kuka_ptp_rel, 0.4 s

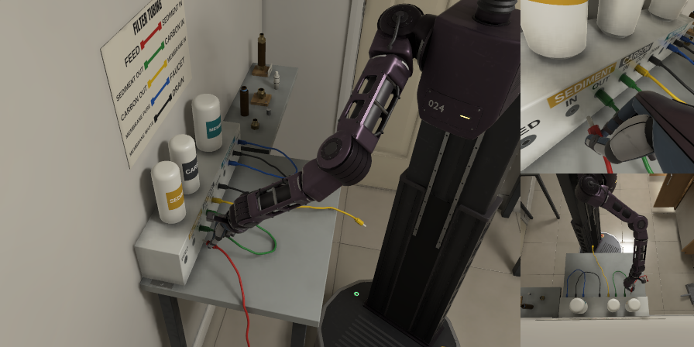R joints 61 -14 116 65 -109 -25 106, 468 -375 898, 45 -10 -89, -62 -75 -23, 0, tips 26 32 104, 14 50 107, 5 38 52, -8 36 47, -18 35 42. Torso joints 898. Base. Camera 984 239 1851, -56 -49 -67, -66 75 0

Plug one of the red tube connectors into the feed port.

PTP_REL {A1 10.06, A2 2.39, A3 17.80, A4 10.66, A5 0.37, A6 12.11, A7 -9.55}
SET_torso({t1 1.3})
